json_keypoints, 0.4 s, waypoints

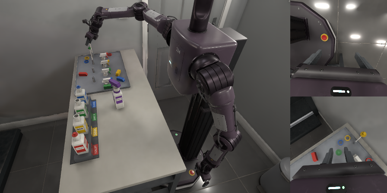R 603 -685 1052, 50 -27 -82, -48 -87 0, 36. L -58 280 445, -1 0 -100, 0 100 0, 110. Base. Camera 402 613 1625, -14 -71 -69, -98 20 0
{"right": {"points": [543.7, -652.2, 1150.6, 616.6, -660.8, 1051.7, 589.7, -709.5, 1051.7]}, "left": {"points": [-56.9, 280.2, 565.5, -58.4, 344.9, 445.3, -58.4, 214.9, 445.6]}, "base": [0.0, 0.0, 0.000]}

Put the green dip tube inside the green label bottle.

{"right": {"points": [544.6, -651.8, 1133.2, 617.4, -660.4, 1034.2, 590.5, -709.1, 1034.3]}, "left": {"points": [-56.9, 280.2, 565.5, -58.4, 344.9, 445.3, -58.5, 214.9, 445.7]}, "base": [0.1, -0.2, 0.000]}
